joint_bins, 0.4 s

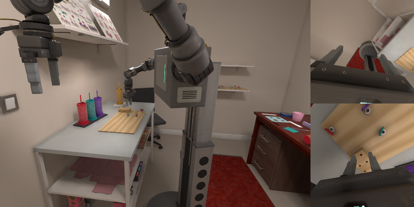R joints 102 97 -125 102 -68 -6 -43, 273 -636 946, 0 0 -100, 67 74 0, 36. L joints 138 28 -132 88 -77 41 139, 548 319 1301, 0 0 -100, 0 -100 0, 110. Torso joints 858. Base. Camera 350 805 1380, -22 -93 -28, -98 22 2

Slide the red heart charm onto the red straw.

98 167 134 143 151 119 7 83 128 128 128 127 128 128 128 255 128 128 128 128
